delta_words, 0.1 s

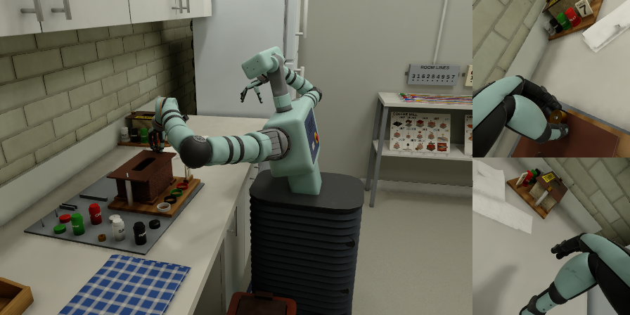R 74 447 1846, 0 100 0, -95 0 30, 81, tips 13 -10 103, 18 89 104, 3 90 105. L -302 499 1305, 0 100 0, 73 0 -69, 19, tips 13 -21 105, 20 -53 106, 6 -53 106. Base. Camera 640, 0 38 93, 100 1 0

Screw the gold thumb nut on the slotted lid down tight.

R right 0 tipaway 0t500500500 L right 0 tipaway 0 close 18t501488497i499505498m499504498 B500500500
